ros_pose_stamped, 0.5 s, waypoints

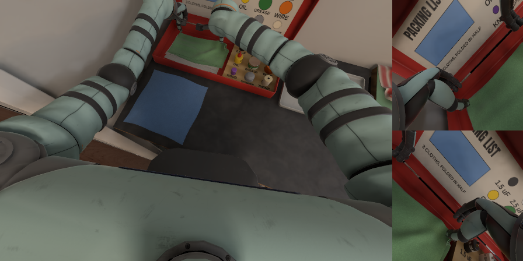R 674 -19 66, 14 -3 -99, 96 -23 14, 28, tips 13 19 105, 18 60 105, 3 60 106. L 716 160 65, 14 -3 -99, -96 23 -14, 28, tips 13 -19 105, 17 -60 105, 3 -60 105. Base. Head 8 66. Camera 111 9 547, 29 6 -96, 14 -99 -2
right_pose: {position: {x: 0.6737, y: -0.0189, z: 0.0657}, orientation: {x: 0.783, y: 0.618, z: 0.045, w: 0.057}}
right_gripper: {position: 0.0280}
right_thumb: {thumb_x: 0.0126, thumb_y: 0.0192, thumb_z: 0.1046}
right_index: {index_x: 0.0179, index_y: 0.0596, index_z: 0.1050}
right_middle: {middle_x: 0.0035, middle_y: 0.0601, middle_z: 0.1055}
left_pose: {position: {x: 0.7165, y: 0.1595, z: 0.0655}, orientation: {x: -0.619, y: 0.783, z: -0.054, w: 0.044}}
left_gripper: {position: 0.0281}
left_thumb: {thumb_x: 0.0127, thumb_y: -0.0190, thumb_z: 0.1047}
left_index: {index_x: 0.0175, index_y: -0.0597, index_z: 0.1052}
left_middle: {middle_x: 0.0034, middle_y: -0.0598, middle_z: 0.1054}
base: {forward: 0.0000, left: 0.0000, turn_left: 0.000}
head: {pan: 0.140, tilt: 1.152}

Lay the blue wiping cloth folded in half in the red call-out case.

right_pose: {position: {x: 0.6212, y: -0.0094, z: 0.1149}, orientation: {x: 0.782, y: 0.619, z: 0.043, w: 0.055}}
right_gripper: {position: 0.0279}
right_thumb: {thumb_x: 0.0126, thumb_y: 0.0193, thumb_z: 0.1044}
right_index: {index_x: 0.0180, index_y: 0.0595, index_z: 0.1050}
right_middle: {middle_x: 0.0038, middle_y: 0.0596, middle_z: 0.1053}
left_pose: {position: {x: 0.6634, y: 0.1694, z: 0.1146}, orientation: {x: -0.619, y: 0.783, z: -0.053, w: 0.044}}
left_gripper: {position: 0.0278}
left_thumb: {thumb_x: 0.0127, thumb_y: -0.0188, thumb_z: 0.1048}
left_index: {index_x: 0.0172, index_y: -0.0600, index_z: 0.1054}
left_middle: {middle_x: 0.0038, middle_y: -0.0603, middle_z: 0.1059}
